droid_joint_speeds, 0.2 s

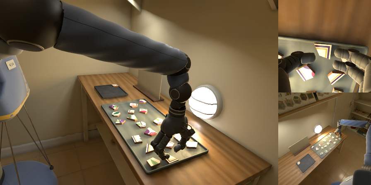R joints 121 53 -135 87 -71 18 -73, 799 -573 43, 1 0 -100, -98 -22 -1, 39, tips 0 -32 159, 15 30 160, -15 30 160. Torso joints 516. Base. Camera 472 -1061 519, 32 87 -37, 95 -31 7

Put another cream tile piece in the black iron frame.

[-0.10, 0.01, 0.07, -0.01, 0.02, -0.05, 0.05, 0.74, 0.000, 0.000, 0.000, 0.000, 0.000, 0.000, 0.000, 0.000, 0.000, 0.000, 0.000, 0.000, 0.00]
